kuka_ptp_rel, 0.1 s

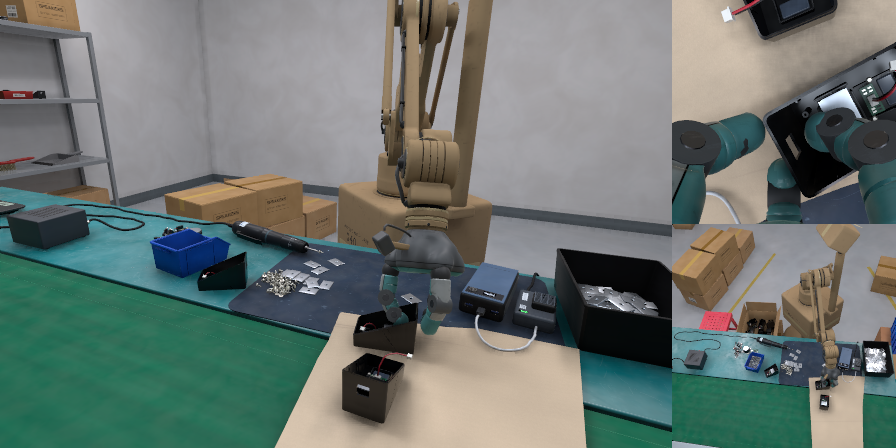R joints -61 46 138 -2 64 159, 363 592 50, 23 37 -90, -8 -92 -39, 28, tips 0 -24 120, 22 12 120, -21 12 120. Torso joints 5. Camera 656 980 342, -37 -87 -32, -92 38 2

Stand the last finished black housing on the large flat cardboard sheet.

PTP_REL {A1 0.00, A2 -1.29, A3 -1.28, A4 0.00, A5 -0.03, A6 0.00}
GRIP(27.9)
